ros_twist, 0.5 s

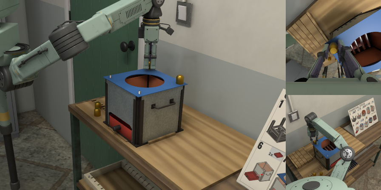R 730 50 222, 0 1 -100, 8 -100 -1, 25. Base. Camera 691 -1162 600, 1 92 -39, 100 0 4

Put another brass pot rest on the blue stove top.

twist: {linear: {x: -0.001, y: 0.000, z: 0.000}, angular: {x: -0.01, y: 0.00, z: -1.96}}
gripper: {position: 0.001}
cmd_vel: {linear: {x: 0.000, y: 0.000}, angular: {z: 0.000}}
